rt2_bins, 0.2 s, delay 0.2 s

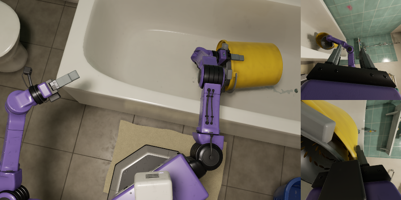R 334 -718 366, -54 -82 -21, -3 -23 97, 34. L 554 -5 760, -5 -100 -6, -35 -4 94, 55. Camera 168 -53 1715, 17 -13 -98, -55 -84 1

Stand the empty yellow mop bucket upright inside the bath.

0 134 133 130 150 112 124 255 128 128 128 128 128 128 107
